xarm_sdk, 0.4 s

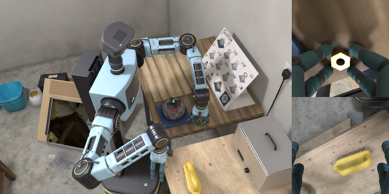R 340 -360 252, 0 0 -100, 0 100 0, 112, tips 19 -66 131, 19 66 131, -19 66 131, -19 -66 131. L 455 59 15, 0 0 -100, 100 2 0, 21, tips 19 19 131, 19 -19 131, -19 -19 131, -19 19 131. Base. Camera 511 -887 1335, -23 61 -76, 96 26 -8
right.set_servo_cartesian([339.9, -360.3, 251.6, 179.8, 0.0, 179.9])
right.set_gripper_position(850)
right.move_thumb(18.6, -65.9, 131.1)
right.move_index(18.6, 65.8, 131.2)
right.move_middle(-18.6, 65.8, 131.2)
right.move_ring(-18.6, -65.8, 131.2)
left.set_servo_cartesian([455.2, 59.1, 14.8, 180.0, 0.1, 91.2])
left.set_gripper_position(163)
left.move_thumb(18.8, 18.8, 131.0)
left.move_index(18.6, -18.8, 130.8)
left.move_middle(-18.6, -18.7, 130.8)
left.move_ring(-18.6, 18.6, 130.7)
base.move(0.0, 0.0, 0.0)

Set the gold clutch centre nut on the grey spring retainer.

right.set_servo_cartesian([340.2, -360.5, 251.5, 179.9, 0.1, 179.9])
right.move_thumb(18.6, -65.8, 131.2)
right.move_index(18.6, 65.7, 131.2)
right.move_middle(-18.6, 65.7, 131.2)
right.move_ring(-18.6, -65.7, 131.2)
left.set_servo_cartesian([455.4, 58.8, 14.7, 180.0, 0.1, 91.2])
left.set_gripper_position(60)
left.move_thumb(18.8, 10.5, 131.0)
left.move_index(18.6, -12.4, 130.9)
left.move_middle(-18.6, -12.3, 130.8)
left.move_ring(-18.6, 12.2, 130.8)
base.move(0.1, 0.0, 0.0)
